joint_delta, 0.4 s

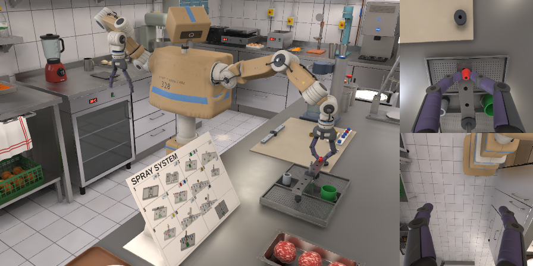R joints 149 26 -110 119 -71 49 93, 287 -192 289, 0 0 -100, 0 100 0, 126, tips 0 -74 146, 0 74 147. L joints -11 117 -52 62 -45 48 -19, 100 765 110, -11 0 -99, 0 100 0, 12, tips 0 14 145, 0 -14 146. Torso joints 551. Base. Camera 1449 1065 774, -76 -51 -40, -56 83 1

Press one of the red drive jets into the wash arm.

R500499500499500500500500 L749498339538537475470488t500475486i500538476 B500500500
